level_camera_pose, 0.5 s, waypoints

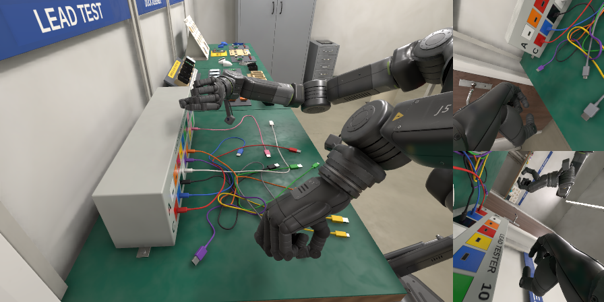R -110 224 518, -88 -2 -48, 47 -23 -85, 10, tips 17 29 107, 17 65 108, 6 43 74, -10 40 66, -21 40 60. L 90 344 204, -2 91 -41, 100 0 -4, 5, tips 18 -32 107, 18 -61 107, 6 -44 75, -10 -40 66, -21 -39 60. Base. Camera 431, -1 56 83, 100 2 0
R472556379412498452547477415010t500500500i500500500m500500500r500500500l500500500 L522586301498591459600500496005t500500500i500500500m500500500r500500500l500500500 B500500500

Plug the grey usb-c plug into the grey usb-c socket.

R472556379412498452547477415011r500500499 L519594294523591466584500555005t500501500
